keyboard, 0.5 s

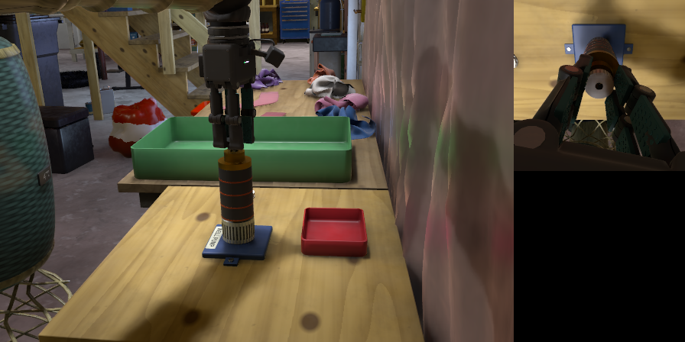R -46 218 823, 0 100 0, -43 0 -90, 27. Base. Camera 418, -1 33 95, 100 4 0

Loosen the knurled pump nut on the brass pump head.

> r1 q56 x25
